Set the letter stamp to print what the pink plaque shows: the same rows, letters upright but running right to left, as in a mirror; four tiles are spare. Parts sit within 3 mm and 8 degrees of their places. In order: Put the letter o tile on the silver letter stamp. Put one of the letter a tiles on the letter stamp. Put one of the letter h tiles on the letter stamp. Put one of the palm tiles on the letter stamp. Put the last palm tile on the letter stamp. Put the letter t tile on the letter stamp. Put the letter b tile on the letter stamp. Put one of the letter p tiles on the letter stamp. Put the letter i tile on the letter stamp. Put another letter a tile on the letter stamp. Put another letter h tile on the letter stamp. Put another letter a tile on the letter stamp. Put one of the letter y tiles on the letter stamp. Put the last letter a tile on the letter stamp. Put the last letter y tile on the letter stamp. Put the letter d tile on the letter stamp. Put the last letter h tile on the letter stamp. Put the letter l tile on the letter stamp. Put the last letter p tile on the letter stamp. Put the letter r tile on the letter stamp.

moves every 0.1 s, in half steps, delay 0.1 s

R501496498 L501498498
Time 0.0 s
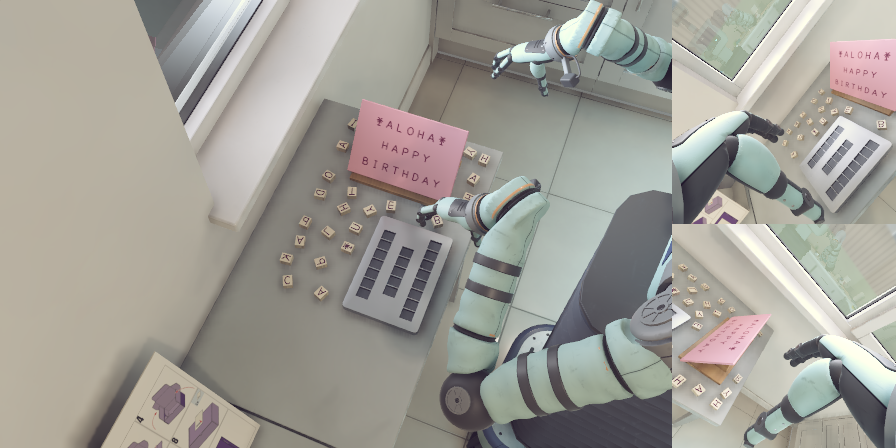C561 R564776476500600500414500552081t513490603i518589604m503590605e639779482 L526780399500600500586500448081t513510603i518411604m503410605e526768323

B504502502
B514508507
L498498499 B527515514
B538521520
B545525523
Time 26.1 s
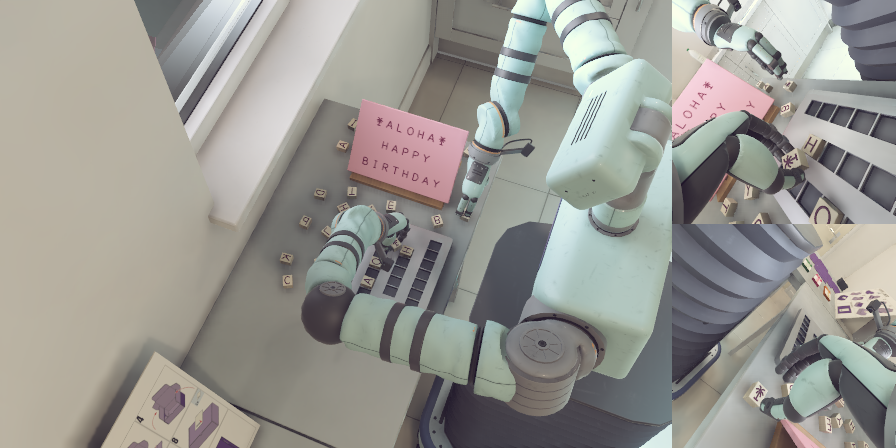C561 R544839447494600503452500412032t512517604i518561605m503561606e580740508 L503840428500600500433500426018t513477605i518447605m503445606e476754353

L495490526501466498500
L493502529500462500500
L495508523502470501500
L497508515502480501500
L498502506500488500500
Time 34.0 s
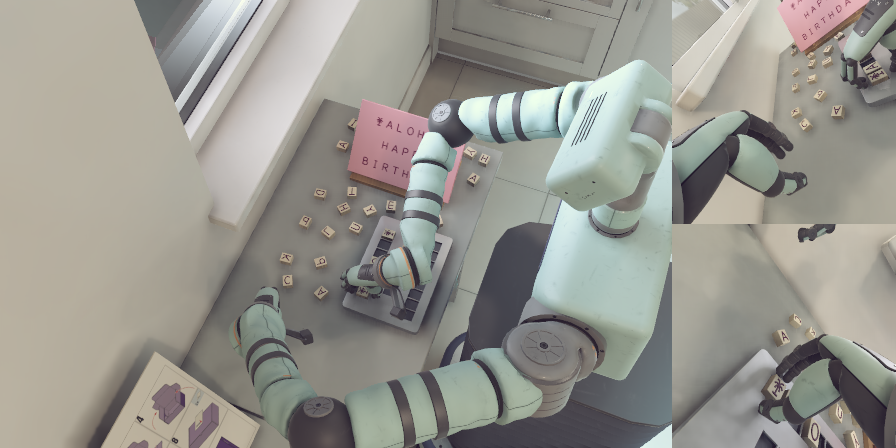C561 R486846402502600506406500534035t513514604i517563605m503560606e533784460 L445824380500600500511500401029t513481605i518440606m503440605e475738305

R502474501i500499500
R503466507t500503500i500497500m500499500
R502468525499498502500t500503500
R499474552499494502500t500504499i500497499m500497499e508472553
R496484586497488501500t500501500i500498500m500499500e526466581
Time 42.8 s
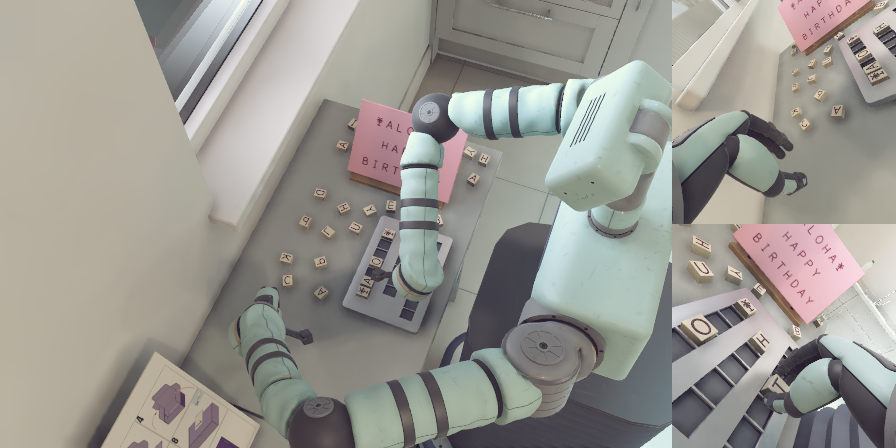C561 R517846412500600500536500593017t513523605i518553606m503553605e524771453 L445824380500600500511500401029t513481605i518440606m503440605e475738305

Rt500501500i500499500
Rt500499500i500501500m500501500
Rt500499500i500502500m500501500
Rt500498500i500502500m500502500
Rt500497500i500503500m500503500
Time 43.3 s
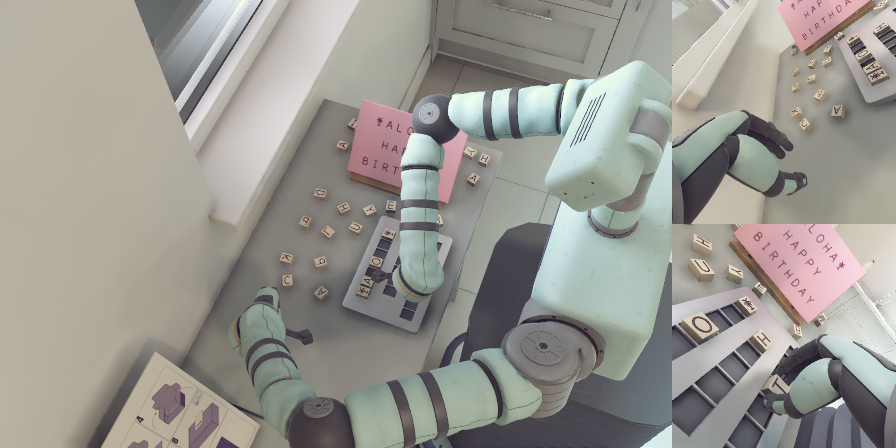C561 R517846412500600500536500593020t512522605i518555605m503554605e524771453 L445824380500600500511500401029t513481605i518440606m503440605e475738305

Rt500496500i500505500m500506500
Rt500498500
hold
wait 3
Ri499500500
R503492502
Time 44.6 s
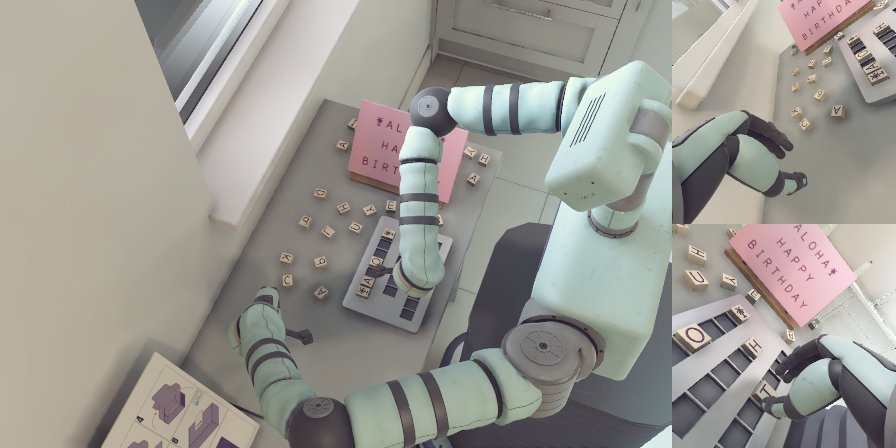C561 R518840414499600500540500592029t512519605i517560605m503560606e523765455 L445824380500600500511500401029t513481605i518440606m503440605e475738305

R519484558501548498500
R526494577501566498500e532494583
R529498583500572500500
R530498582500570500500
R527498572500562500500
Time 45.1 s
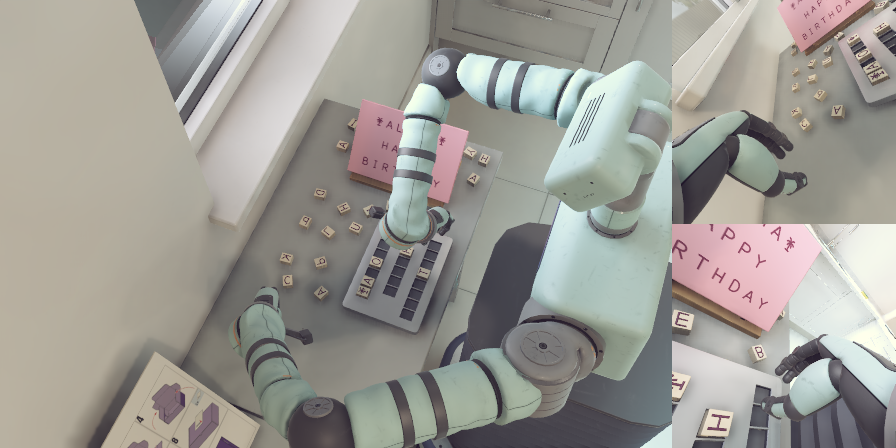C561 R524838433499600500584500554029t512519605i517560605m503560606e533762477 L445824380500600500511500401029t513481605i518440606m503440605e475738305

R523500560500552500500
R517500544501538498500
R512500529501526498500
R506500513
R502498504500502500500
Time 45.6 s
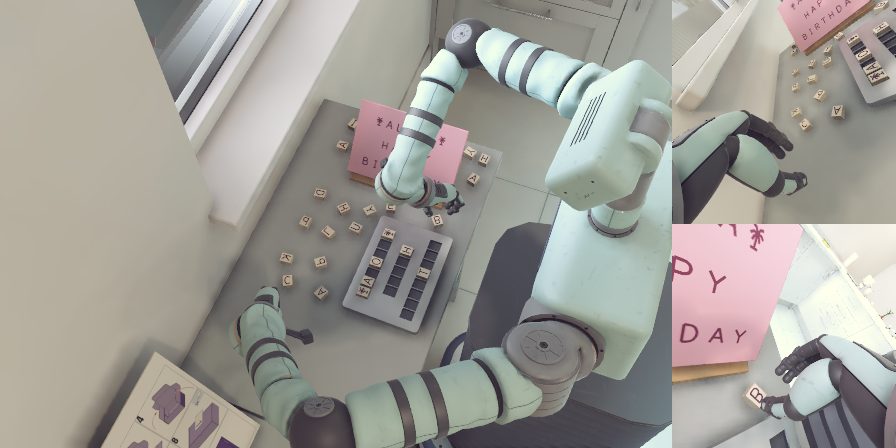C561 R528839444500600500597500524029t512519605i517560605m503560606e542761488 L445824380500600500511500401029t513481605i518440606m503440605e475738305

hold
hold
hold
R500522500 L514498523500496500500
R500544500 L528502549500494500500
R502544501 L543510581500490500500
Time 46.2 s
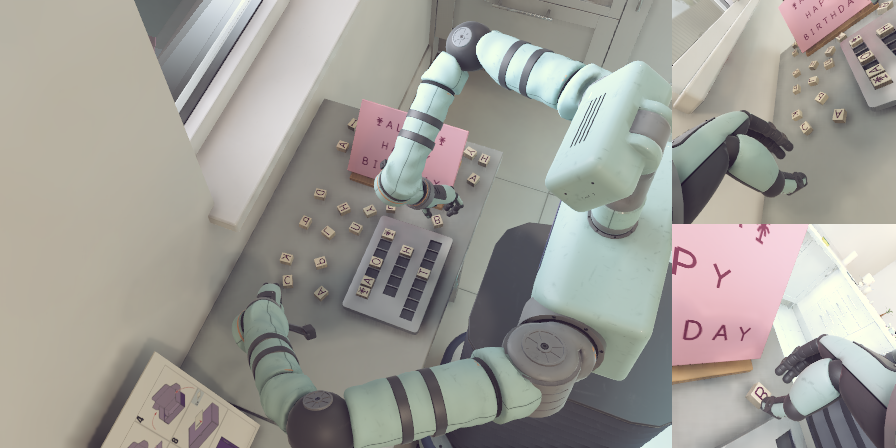C561 R528844444500600500597500524029t512519605i517560605m503560606e542765487 L447824385500600500513500401029t513481605i518440606m503440605e474736310

R502532501t500504500i500497500m501497500 L555518605500488500500
R502520501t500506500i500494500m501494500 L558528612499488502500
R503510502t500506500 L554536604499488502500e525482671
Rt500501500i500499500m500499500 L548538588502490501500e532506638
Rt501505499i500497499m500498499 L540538571502492501500e532524609
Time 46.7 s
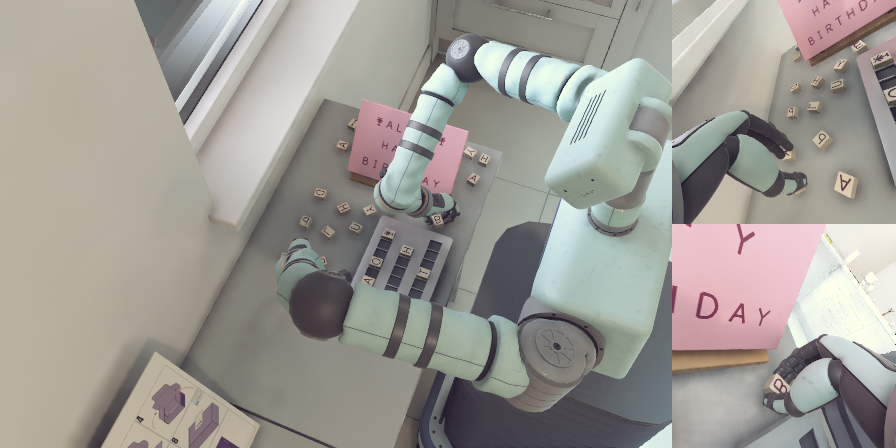C561 R528850445500600500597500524019t512523605i517555606m504555606e542769486 L461833413500600500524500403029t513481605i518440606m503440605e478729351

L528530549500494500500e526524574
L518518531500496500500e517520544
R501492498t500504499 L510508514e505516518
R501484498 Le499510504
R501474498
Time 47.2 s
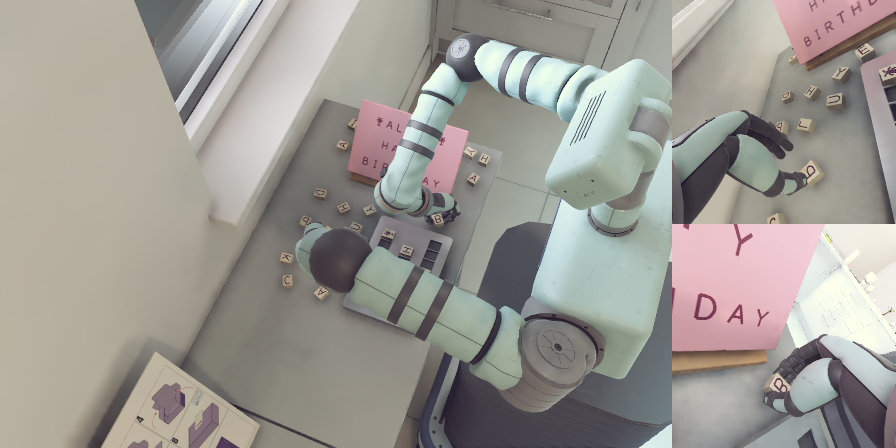C561 R528848444500600500597500524017t513525604i517554605m504555605e542768486 L465839421500600500527500404029t513481605i518440606m503440605e482732363

R501464498500504500500
R502454494500518500500
R500452488500536500500 L503498499
R499470483500560500500
R497488479500580500500
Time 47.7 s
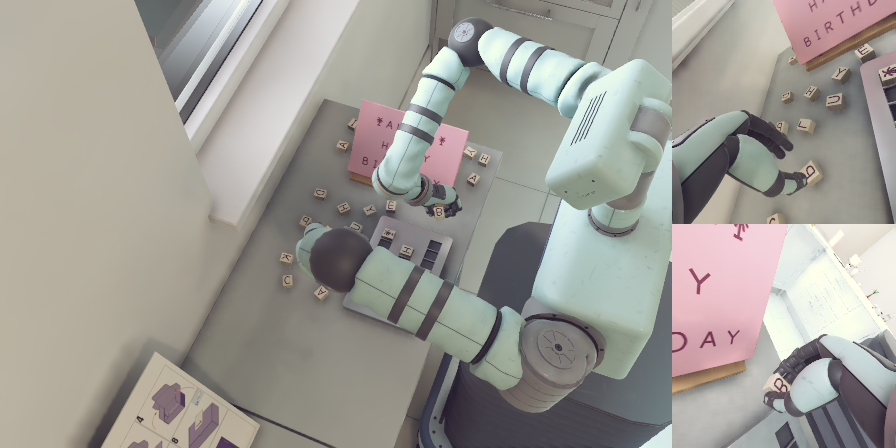C561 R528838442500600500599501488017t513525604i517554605m504555605e544762490 L465839421500600500527500404029t513481605i518440606m503440605e482732363

R498496477500588500500
R499498476498590499500
R499498476498590499500
R499498476500590500500
R499498476499590502500
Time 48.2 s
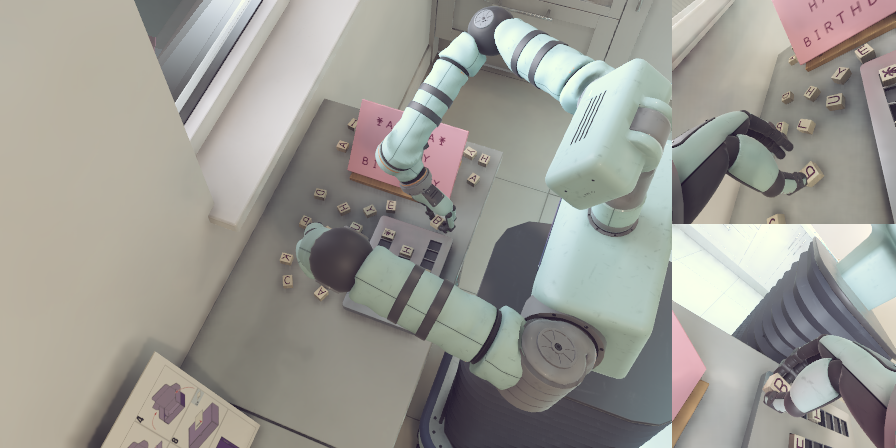C561 R527838435500600501556500417017t513525604i517554605m504555605e556764498 L465839422500600500527500404029t513481605i518440606m503440605e482732363

R499498476499590502500
R499500476499590502500e544492524
R499500476499588502500e536490518
R498502477500578500500e527496513
R500506478499566502500e522508507
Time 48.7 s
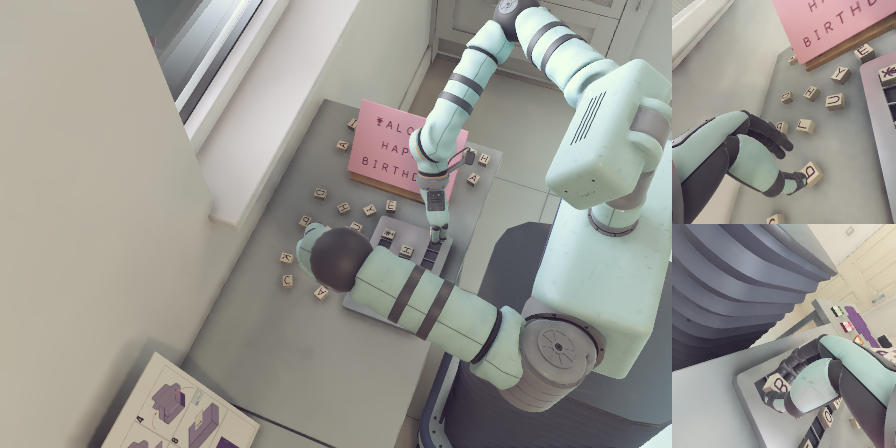C561 R526839430501600501479501402017t513525604i517554605m504555605e567762504 L465839422500600500527500404029t513481605i518440606m503440605e482732363

R501508484499548502500e519520503
R502506489499530502500
R500502493499516502500
R501500496
hold
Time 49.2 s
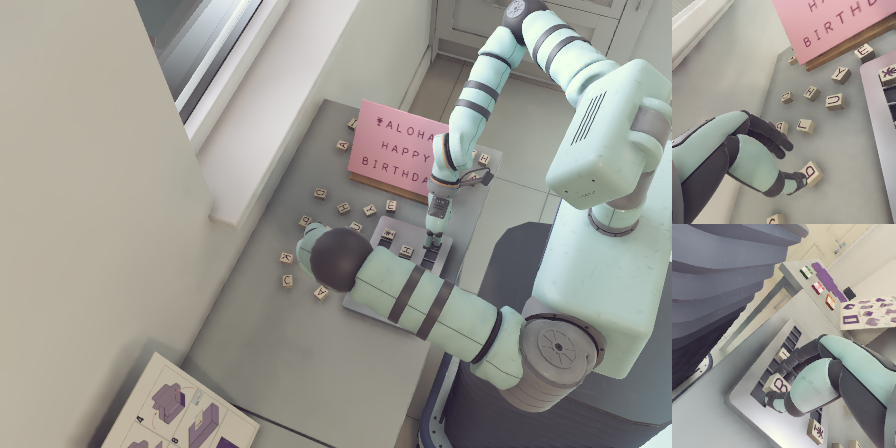C561 R526841428500600500460500408017t513525604i517554605m504555605e571767504 L465839422500600500527500404029t513481605i518440606m503440605e482732363

hold
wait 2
R502498497 L501498496
R502498494 L500498493
hold
hold
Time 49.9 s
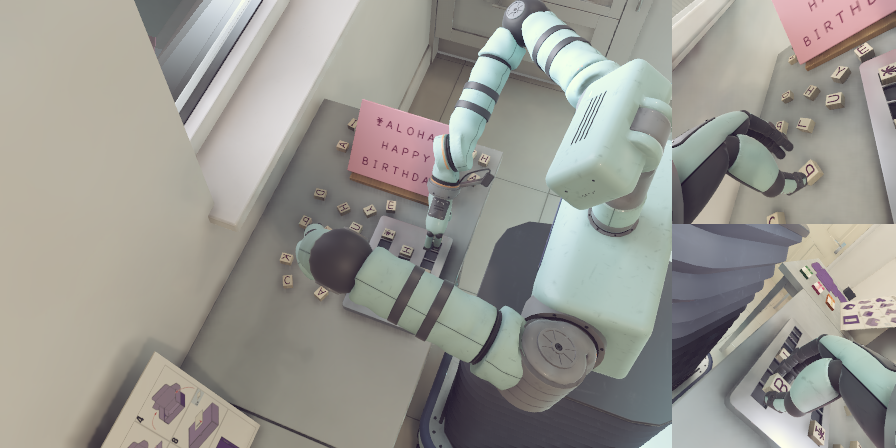C561 R526841427500600500460500408017t513525604i517554605m504555605e571767504 L465839421500600500527500404029t513481605i518440606m503440605e482732362

hold
R503510499500498500500 L499520497
R503524499500496500500 L498544499
R501522498 L500542500
R501514498 L501530498t500497500i500504500m500503500
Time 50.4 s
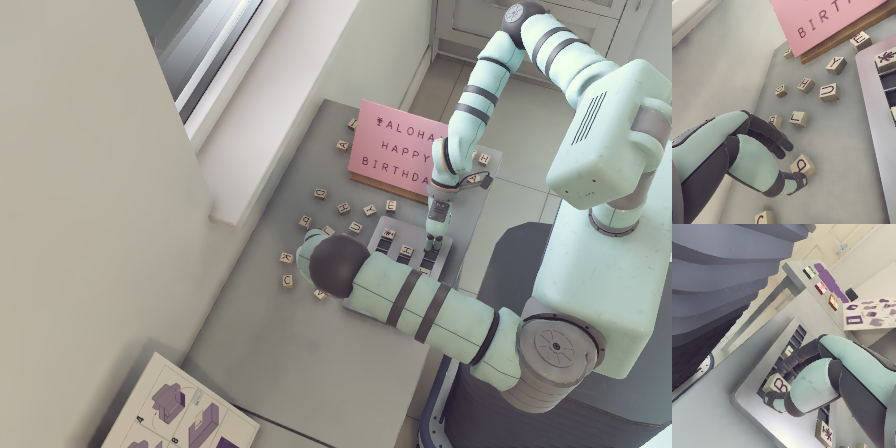C561 R526845428500600500462500408017t513525604i517554605m504555605e570769504 L465846421501600500527500404029t513481605i518440606m503440605e481739363

R501508498 L501518498t500495500i500506500m500505500
Rt500502500 L502510497t500495500i500507500m500505500
Rt500501500i500499500m500499500 L502502497t500495500m500505500
Rt500499500i500501500m500501500 Lt500498500i500503499m500501500
Rt500499500i500502500m500502500 Lt500496499i500503499
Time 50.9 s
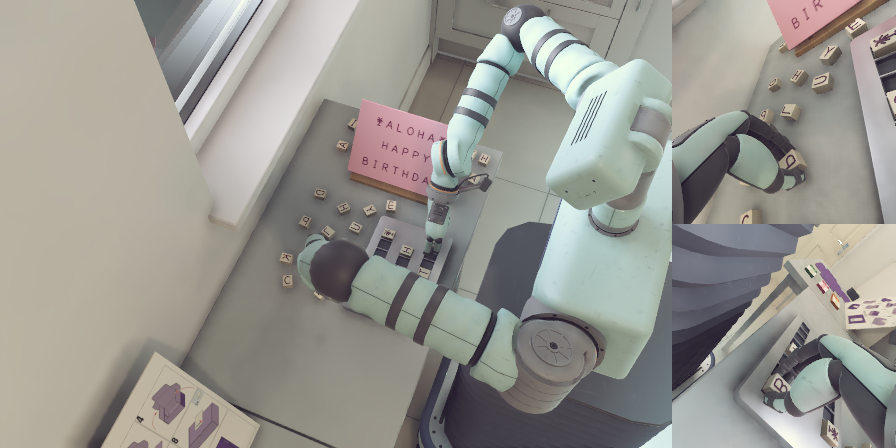C561 R526846428500600500462500408019t513524605i517555605m504555605e570770503 L465849421500600500527500404018t513477605i518447606m503446605e481742364

Rt500498500i500502500m500502500
Rt500497500i500503500m500503500 Lt500495498i500504499m500502499
Rt500495500m500503500 Lt501495499
Rt500495500
Rt500496500
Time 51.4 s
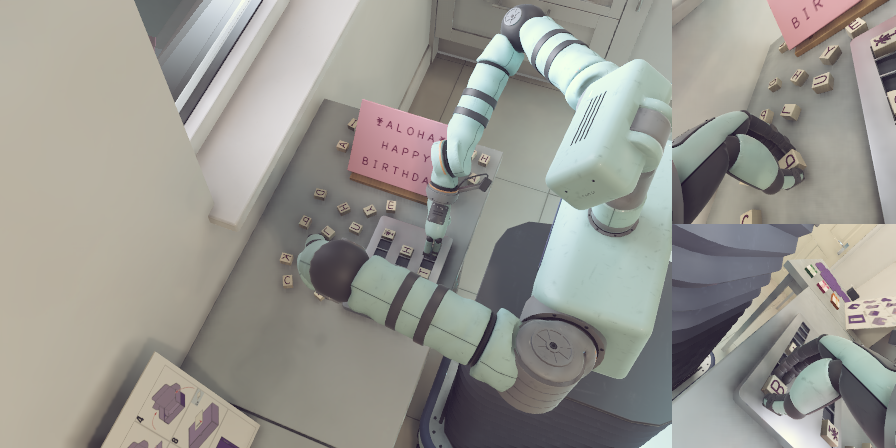C561 R526846428500600500462500408026t512521604i517558605m504559605e570770503 L465850421500600500527500404017t513476604i518447605m503446605e481742364

Rt500497500
hold
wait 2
R501492498 L501492498
R502486497 L501484498
R502474497t500501500 L501474498
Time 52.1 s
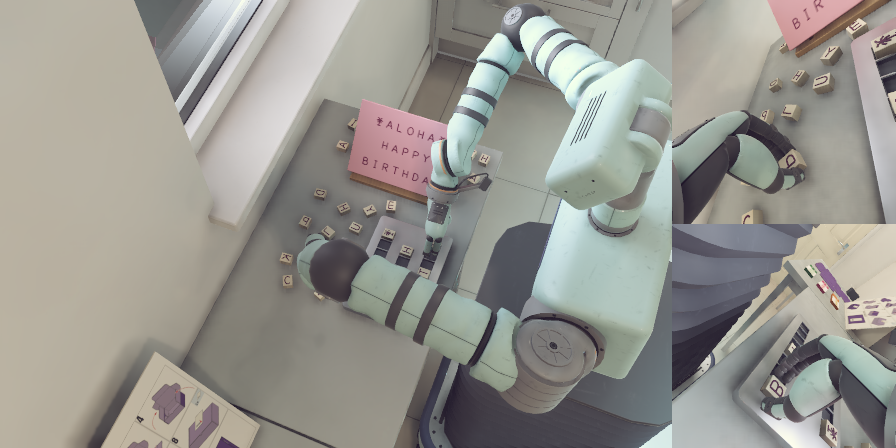C561 R526845428500600500462500408028t512518604i517559605m504559605e570769504 L464848421500600500527500404017t513476604i518447605m503446605e481741364

R500466500t500499500i500503500m500502500 L504464498500502500500
R493464514500502500500 L509454497500516500500
R481462533502506501500m500502500 L516452494500536500500
R467452555502508501500 L526470493500560500500e448564378
R457440577502510501500 L527488489500578500500e456620369
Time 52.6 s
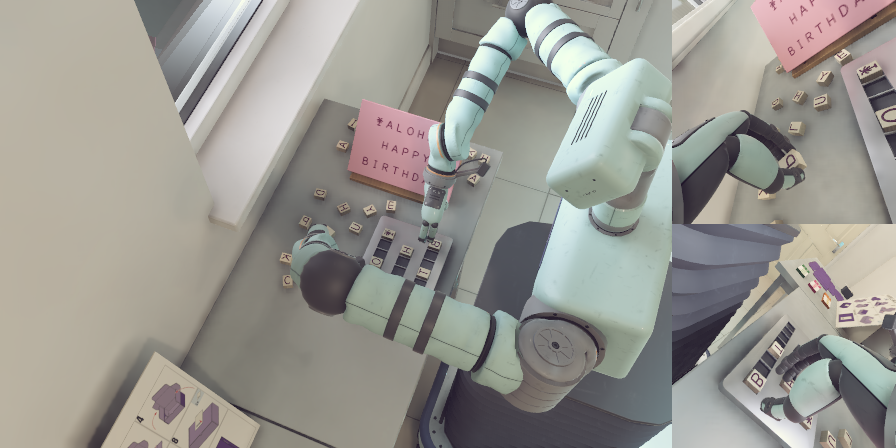C561 R521835436499600500458500409032t512517604i518561605m504561605e572759506 L469839421500600499500499400017t513476604i518447605m503446605e475741349

R452436588502510504500 L519492481502584501500e481628404
R454436592502510504500 L524494482503586499500e501600458
R455440595502510501500 L530498486501586498500e509570504
R456444600502508501500 L534498489501588498500
R455446602501508503500 L533498490500588500500
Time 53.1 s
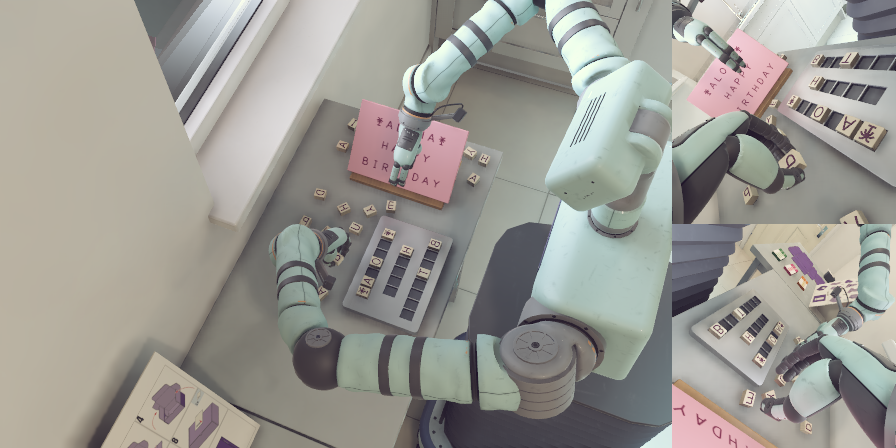C561 R508818462497600502450500413032t512517604i518562605m504562605e581747509 L475838417500600501427500432017t513476604i518447605m503446605e474764339

R453450601502508504500 L532498487498586499500e523538553
R451456604502508504500 L532498487498586499500e525534557
R450462606503508502500 L532500487499586502500e525514564
R451476609503506502500 L532500487499588502500e525498569
R451494611504506505500 L532496487499588502500e525492564
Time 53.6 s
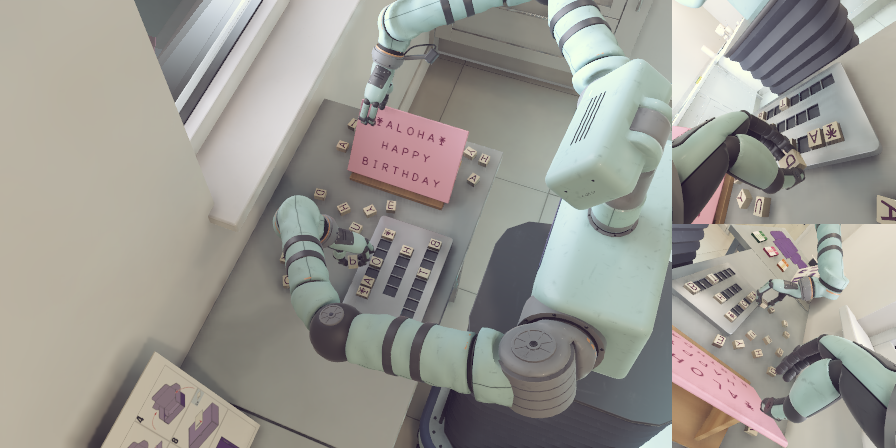C561 R494808493494600503445500417032t512517604i518562605m504562605e578746508 L484838415500600501400500509017t513476604i518447605m503446605e480769354

R454526599504508505500e448550485 L532498487498586503500e523496556
R462556580505506503500e445576478 L532496487498586503500e523496549
R474584550505504503500e451580476 L531498485497588501500e522496543
R487596520505504503500e466574475 L531498485497588501500
R496590499e478566476 L531498485499586502500
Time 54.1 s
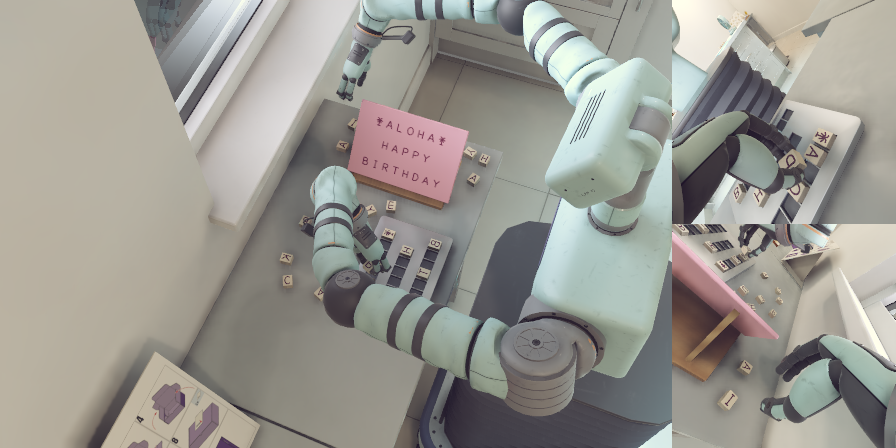C561 R485824512491599505441499419032t512517604i518562605m504562605e566763503 L492838412501600500440500580017t513476604i518447605m503446605e485768365

R500578488504502501500 L532496487499586502500
R504556486 L532496487499586502500
R503536488 L530498486500584500500
R501516491502500501500 L527502489500574500500
L523508491500562500500
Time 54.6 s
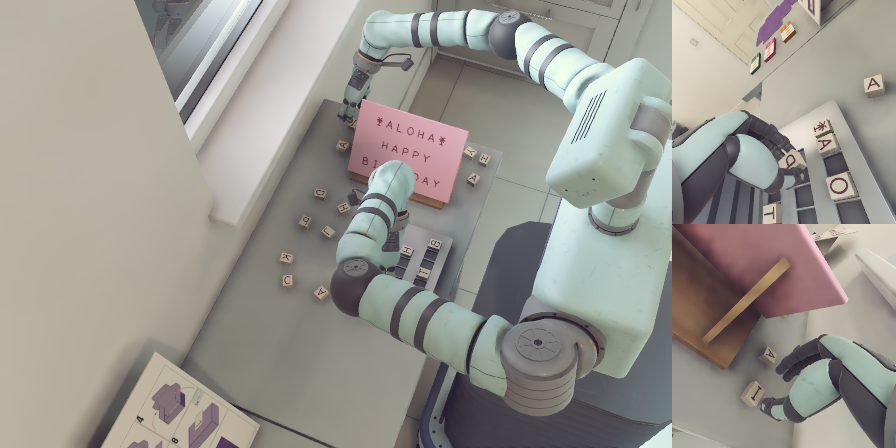C561 R485839510490599507441500419032t512517604i518562605m504562605e564772500 L500839409500600500515500599017t513476604i518447605m503446605e487768368

R502498497 L517508492500546500500
L512508493500530500500
L508504495500514500500
hold
hold
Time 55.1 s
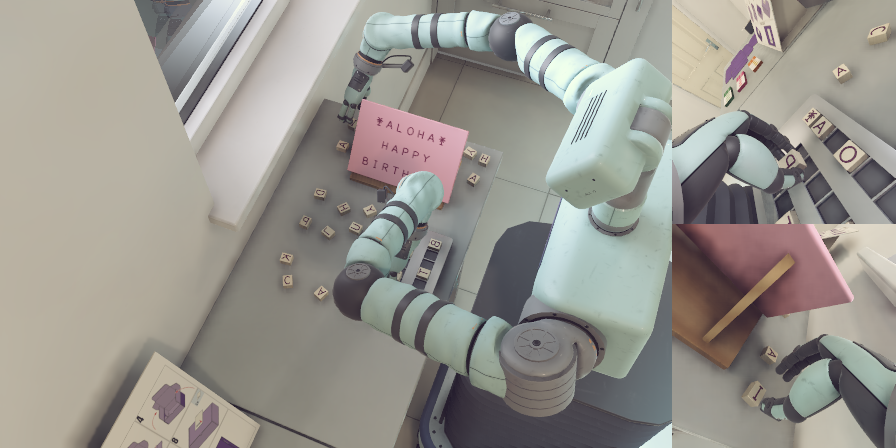C561 R485839510490599507441500419032t512517604i518562605m504562605e564772500 L503841408500600500540500592017t513476604i518447605m503446605e487771367

hold
hold
R502494497
hold
R501494496
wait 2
R502496497
R502510497 L499504497
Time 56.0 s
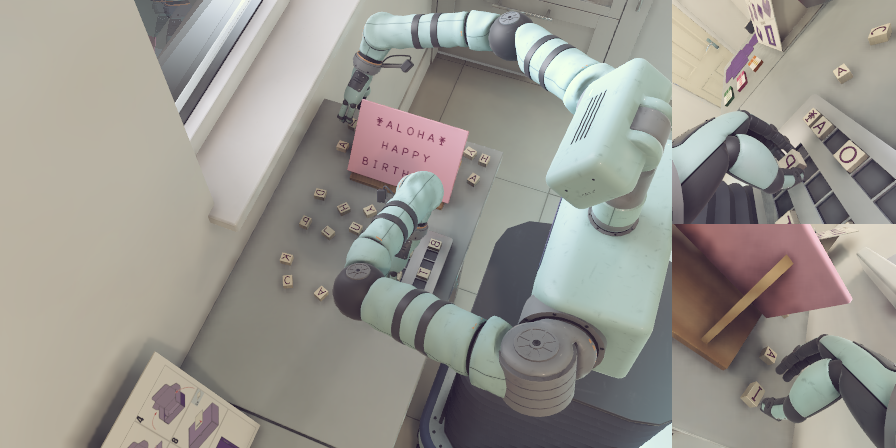C561 R485839510490599507441500419032t512517604i518562605m504562605e564772500 L503841408500600500539500592017t513476604i518447605m503446605e487771367

R501532498 L499518497500496500500
R501542498 L499524497502494501500
R499536497 L499518497502496501500
R499522497t500505500i500495500m500495500 L499510497
R502512497 L502504497
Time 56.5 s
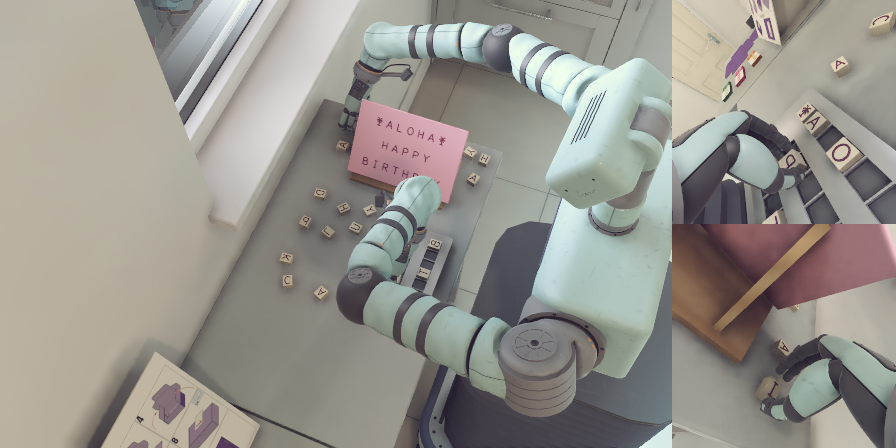C561 R484848510490599507441500419032t512517604i518561605m504561605e560778496 L502846408500600500536500593017t513476604i518447605m503446605e489775367

R504504498t500505500i500495500m500495500 L502500497500500500500t500498499i500502499m500501500
R502498497t500504500i500495500m500495500 Lt501500500i500500501m500501500
Rt500499500i500497500m500497500 Lt500501500i500499500m500499500
R502496497t501503499i500498499m500499499 Lt500501500i500498500m500498500
Rt501504499m500501499 Lt500502500i500497500m500497500
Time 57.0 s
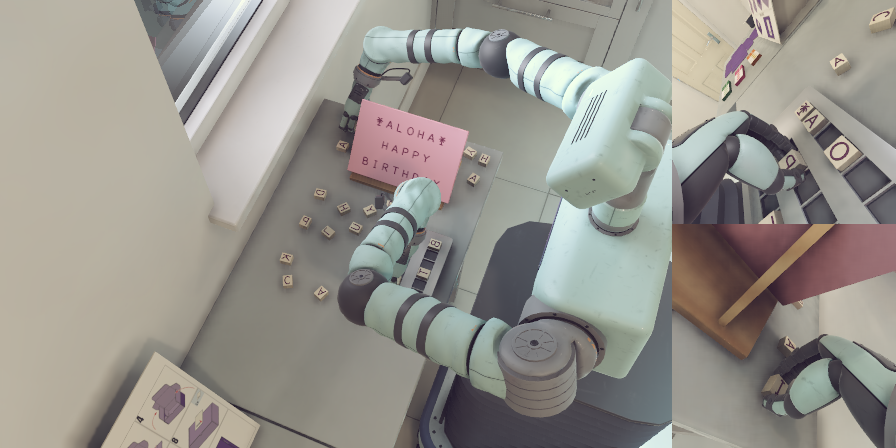C561 R484849510490599507441500419022t512521605i518555606m504555606e559778495 L502846408500600500536500593019t513478605i518446606m503446605e489775367

Rt501507499i500498500m500499500 Lt500503500i500497500m500496500
R502496497m500498500 Lt500503500i500495500
Rt500505500
Rt500504499i500496499 Lm500499500
Li499499500m500499500
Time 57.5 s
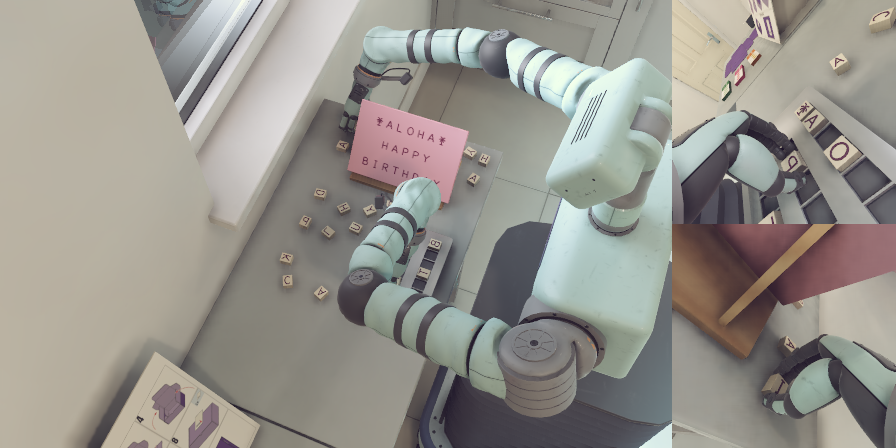C561 R484849510490599507441500419021t513522605i518556606m504556606e559778495 L502846408500600500536500593027t513481605i518441606m503441605e489775367

hold
hold
R502494497 L501494498
R502488497 L501488498
R502478497 L502480497
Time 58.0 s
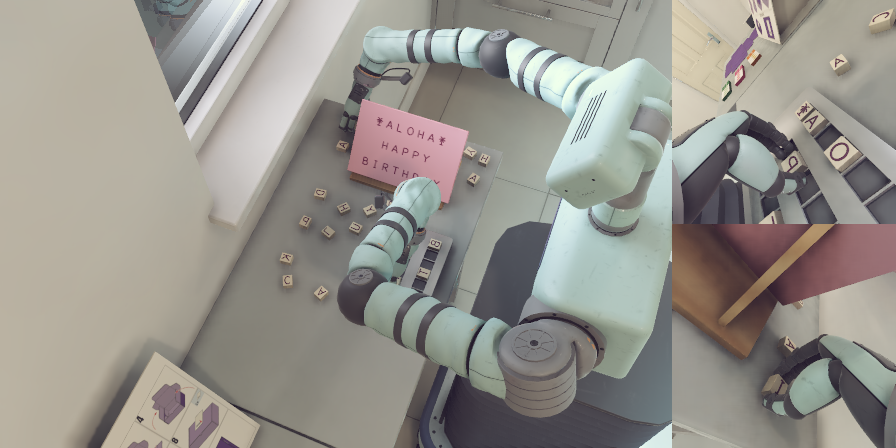C561 R484849510490599507441500419021t513522604i518555606m504556605e560778496 L502845408500600500536500593028t513481605i517440606m503440605e489775367

R502466497 L502470497
R502456497 L497466498500492500500t500502500i500498500m500498500
R500448500500498500500 L491470496500476500500
R499436502500494500500 L480478494500454500500
R499416502500490500500e500456514 L469490492500432500500
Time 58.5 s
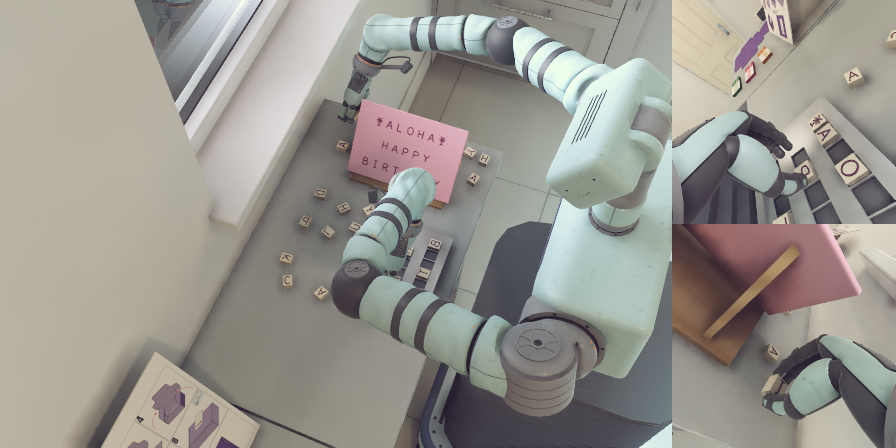C561 R484834511490599507443500418021t513522604i518555606m504556605e563772500 L499838408500600500511500599032t513483604i517438606m503439605e486768367

R501402498500486500500e502448516 L462496492500420500500
R507396490500482500500e505450515 L462496492500418500500
R517396478500478500500e512452515 L461496491500416500500
R524400463498474499500e516454513 L462498492501418498500
R533410445498466499500e518458512 L462498492502418501500
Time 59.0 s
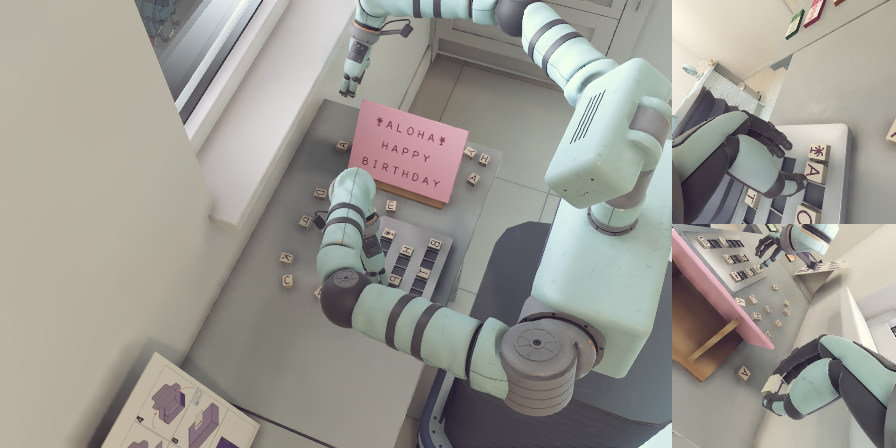C561 R487810507489599506458500409021t513522604i518555606m504556605e568757505 L489838406500600500443501582032t513483604i517438606m503439605e482767361

R544428426500456500500 L461498491502418501500
R553450408498450499500 L461496491500418500500
R557474394498446499500 L462496489500418500500
R558498390498444499500 L463498490502416501500
R556518388498444499500 L462498492502416501500e488520437
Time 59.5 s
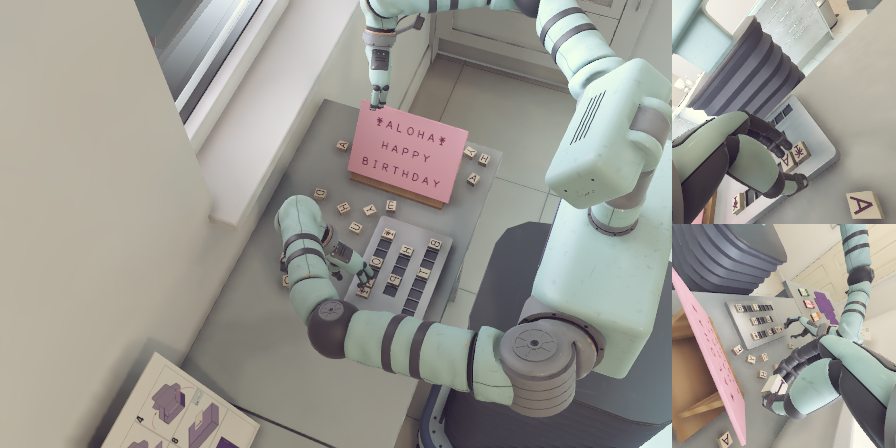C561 R501799482487599501504501400021t513522604i518555606m504556605e575752508 L478838405500600499401500515032t513483604i517438606m503439605e477768347

R552534391498446499500 L462498492501418498500
R547544395498448499500 L462496492503418499500
R545552398498448499500 L465498491502424501500
R541558400498450499500 L469498492500434500500
R538562405499450497500e451544476 L477498495500448500500
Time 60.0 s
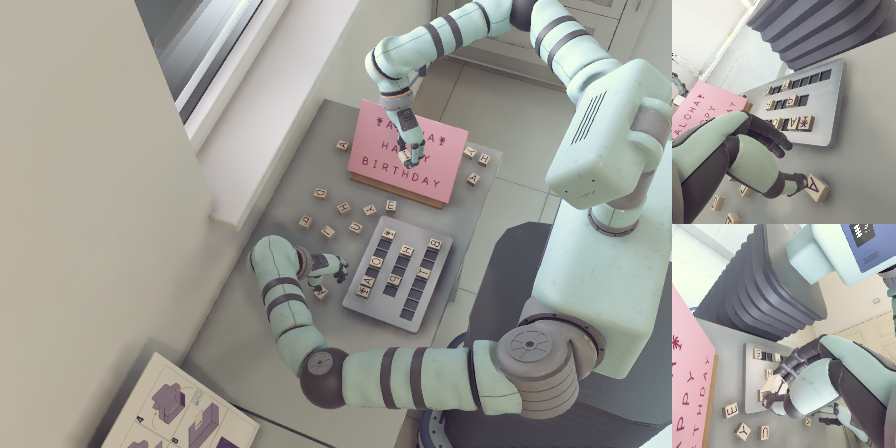C561 R513813454489599494551501414021t513522604i518555606m504556605e569761505 L468838403500600499417500444032t513483604i517438606m503439605e475771330

R535564410498452499500 L484500495502464501500e498494475
R530568414498454499500 L491500496502478501500
R527570418500454500500
R525568425500456500500
R520558437500462500500
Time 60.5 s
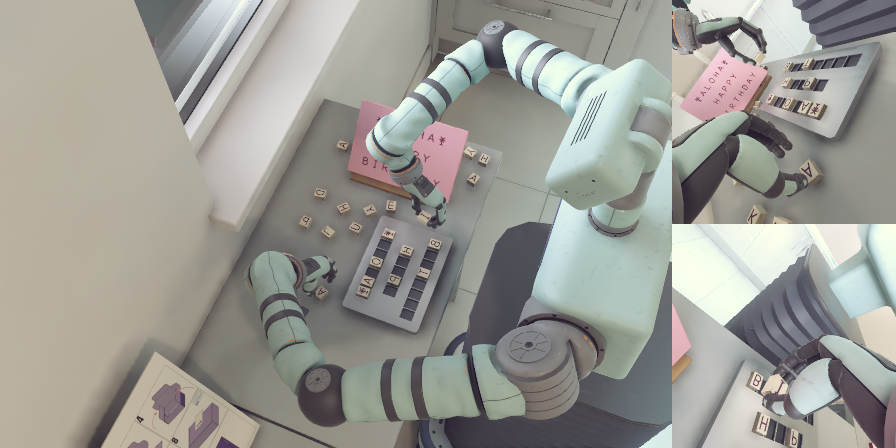C561 R521832431494599490584500445021t513522604i518555606m504556605e555776493 L465839403500600500429500429032t513483604i517438606m503439605e474770326

R514546449499472502500
R510532466499480502500
R508516481500488500500
R505504492
hold
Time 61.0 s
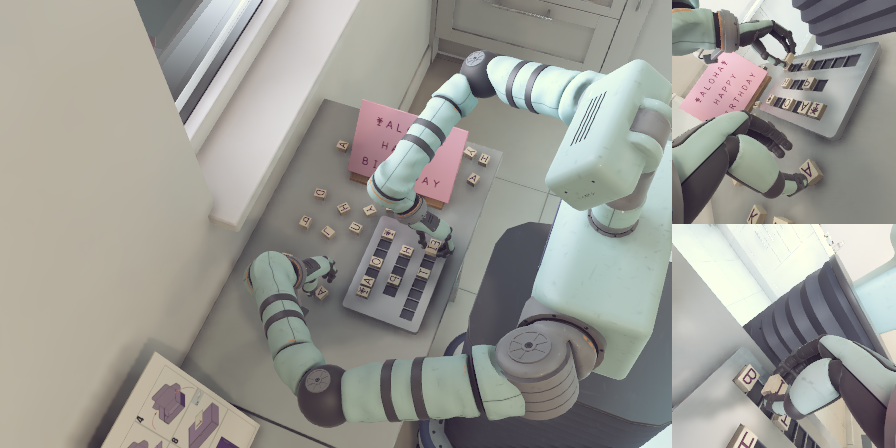C561 R523841422496599489592500460021t513522604i518555606m504556605e550782486 L465839402500600500429500430032t513483604i517438606m503439605e474769326

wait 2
R500498500
R501500503
hold
L502496501
hold
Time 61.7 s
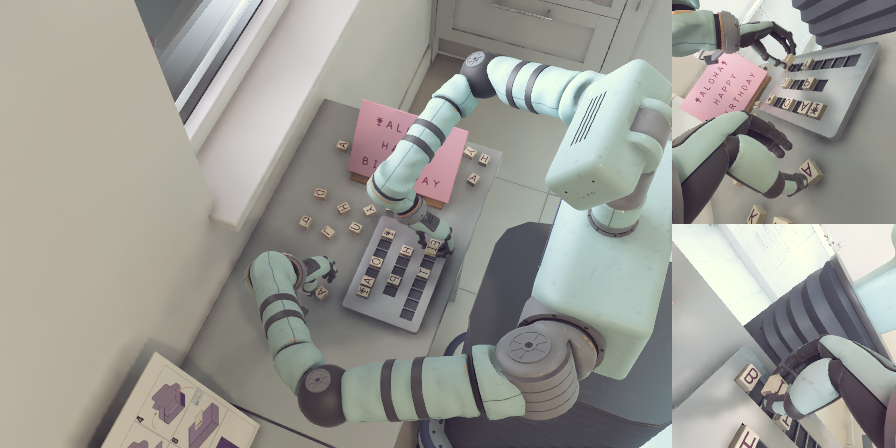C561 R523841423495599489592500460021t513522604i518555606m504556605e550782486 L465839402500600500429500430032t513483604i517438606m503439605e474770326

hold
R502510501 L503498499
R503522502500498500500
R502520501
R502514501
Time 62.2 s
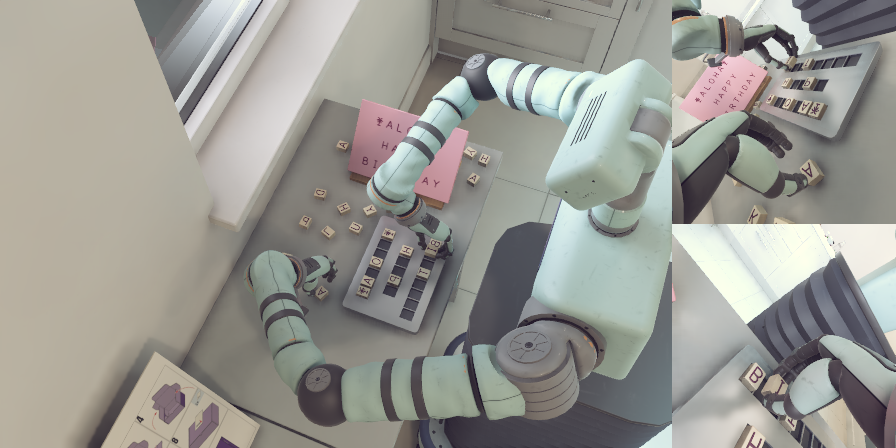C561 R523844423496599489592499461021t513522604i518555606m504556605e551784485 L465839403500600500429500430032t513483605i517438606m503439605e474770326

R503508499
Rt500503499i500498499
Rt500501500i500499500m500499500
Rt500499500i500501500m500501500
Rt500499500i500502500m500502500
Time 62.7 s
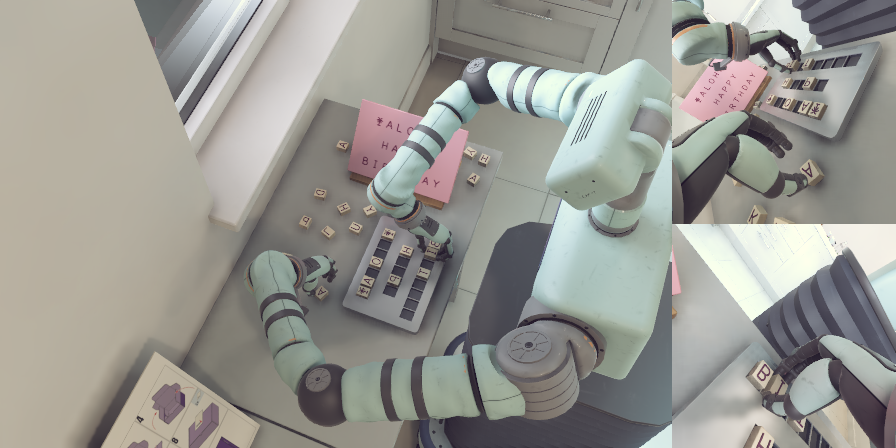C561 R523846423496599489592500461022t512521604i518555605m504556606e551785485 L465839403500600500429500430032t513483604i517438606m503439605e474770326

Rt500498500i500503500m500503500
Rt500498500i500503500m500503500
Rt500496500i500505500m500504500
Rt500498500i500505500
Ri500503500
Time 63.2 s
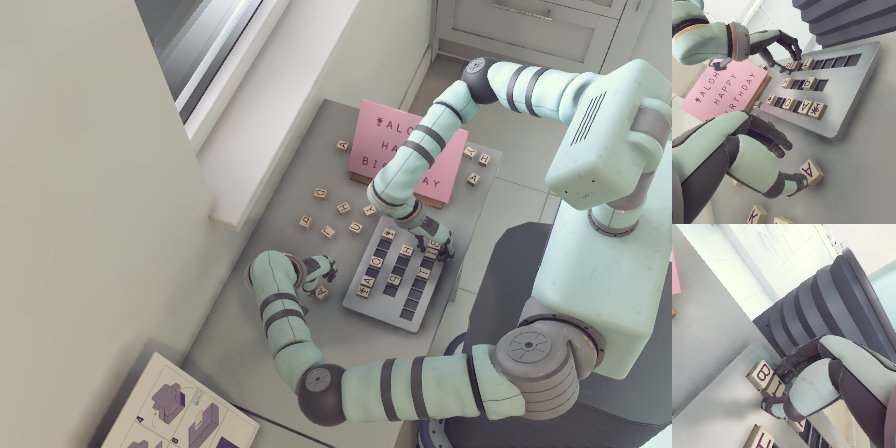C561 R523846423496599489592500461030t512518604i518560605m504560606e551785485 L465839403500600500429500430032t513483604i517438606m503439605e474770326

hold
Ri500499500
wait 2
R501492498
R501486498
R502476501i500501500m500501500
R504466501502502501500
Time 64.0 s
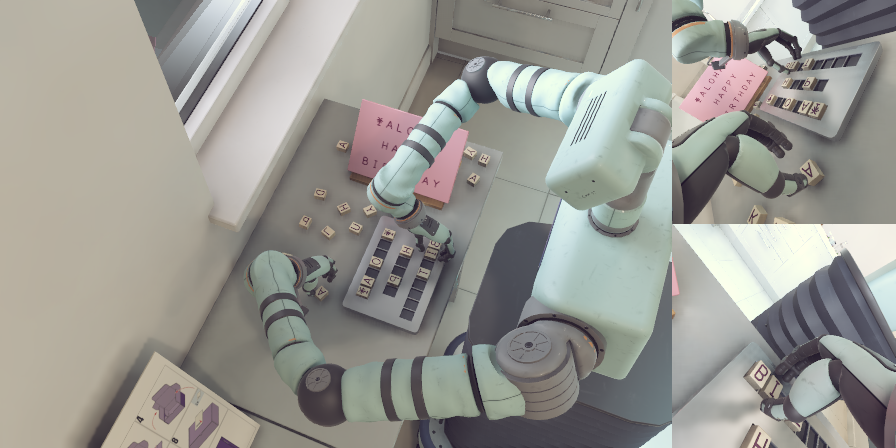C561 R523844423496599489592500461031t512517604i518561605m504561606e550784486 L465839403500600500429500430032t513483604i517438606m503439605e474770326

R518466502500516500500
R533470507500536500500
R553462521500560500500
R567454536500580500500
R572456554498588499500
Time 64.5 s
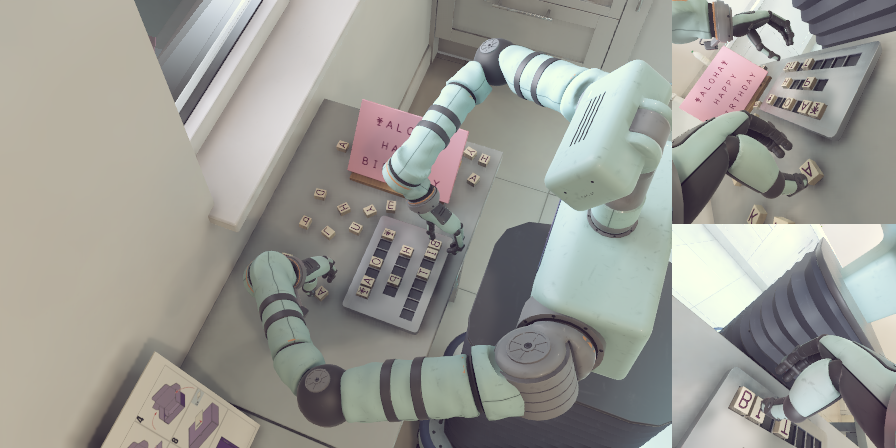C561 R532834426491599492573501431032t512517604i518562605m504562606e568778499 L465839403500600500429500430032t513483604i517438606m503439605e474770326

R568464568498590499500
R559476581498590499500
R551488590500588500500
R540506596500590500500
R530520596500588500500
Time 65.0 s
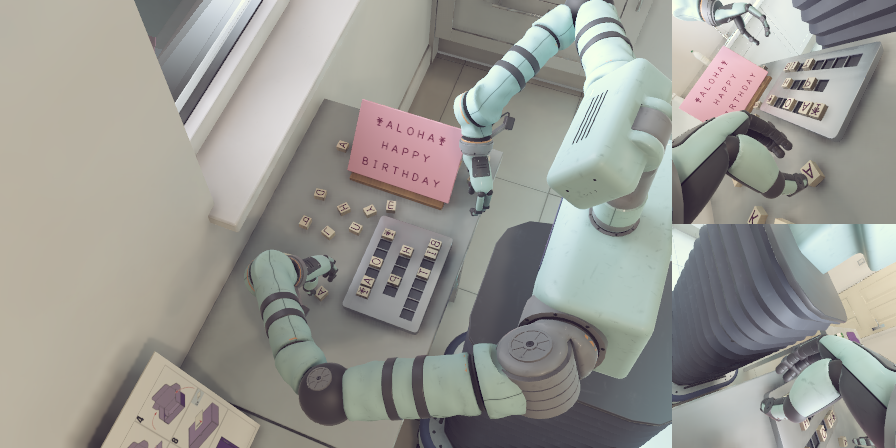C561 R548828448488599501495500400032t512517604i518562605m504562606e611756509 L465839403500600500429500430032t513483604i517438606m503439605e474770326

R518532586500576500500
R507540569500562500500
R501534546500546500500
R499524528502530501500
R500512512502514501500
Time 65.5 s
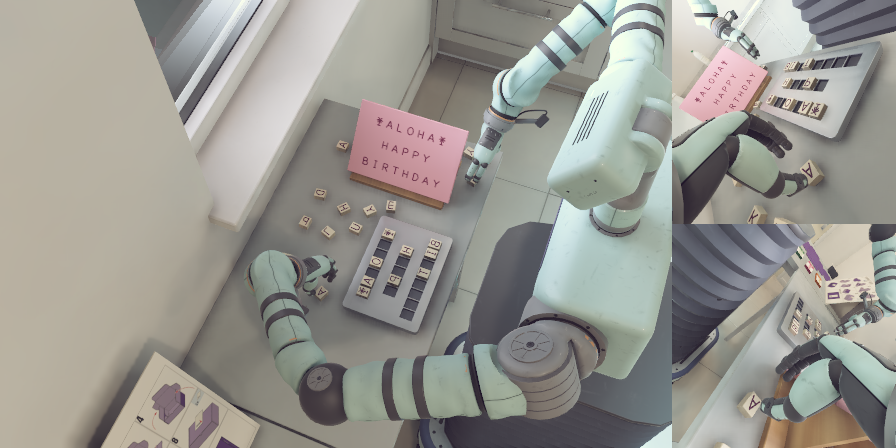C561 R551837468490599507440500420032t512517604i518562605m504562606e620748506 L465839403500600500429500430032t513483604i517438606m503439605e474770326

R500502500
hold
hold
hold
hold
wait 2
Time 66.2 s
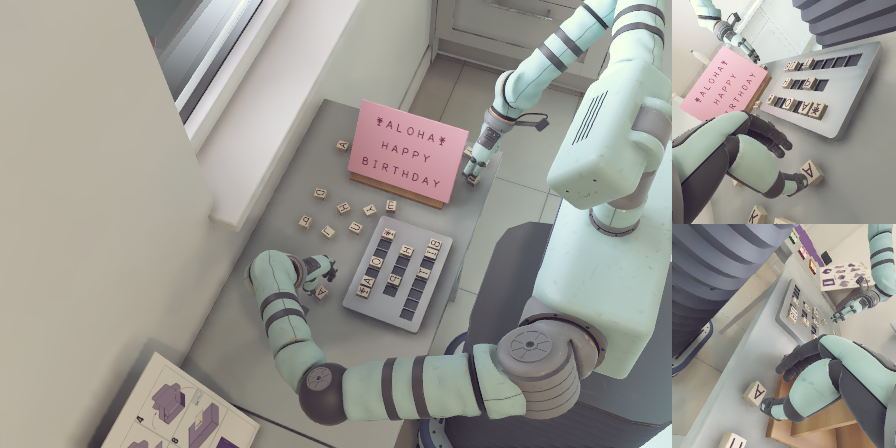C561 R551839469490599508437500422032t512517604i518562605m504562606e620749506 L465839403500600500429500430032t513483604i517438606m503439605e474770326

R501496496
hold
hold
R501498498
R501510498
R498534499
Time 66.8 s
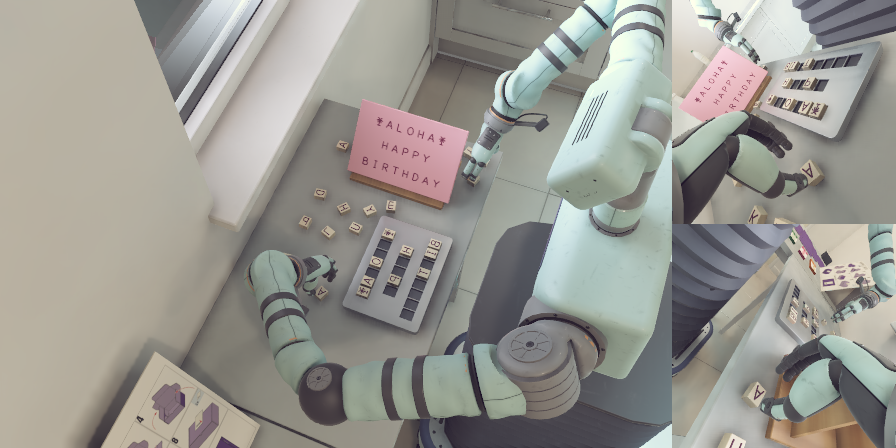C561 R551840469490599508437500422032t512517604i518562605m504562606e620750506 L465839403500600500429500430032t513483604i517438606m503439605e474770326

R498544499
R500536500
R501524498t500505500i500495500m500494500
R499512497
R501504498t500505500i500495500m500494500
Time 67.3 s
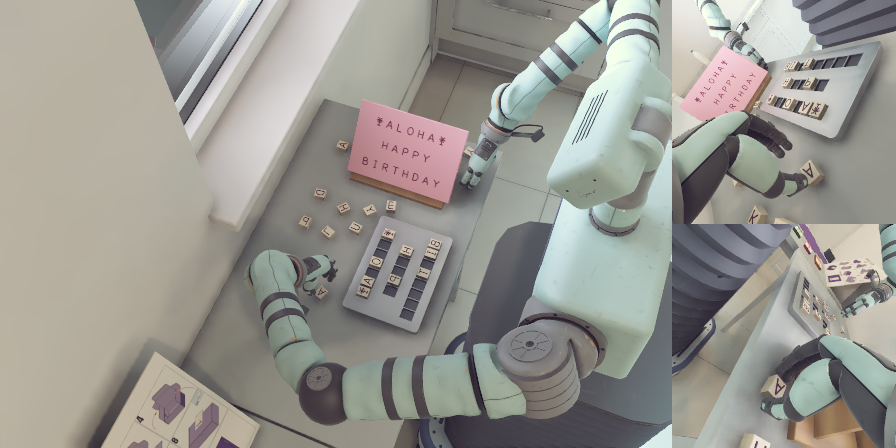C561 R550849469490599508437500422025t512520604i518558605m504558606e619759506 L465839403500600500429500430032t513483604i517438606m503439605e474770326

R501500498t500504500i500495500m500494500
Rt500499500i500497500m500498500
Rt501504499i500498499m500499499
R501494498
R501488498t501507499i500498499m500498499
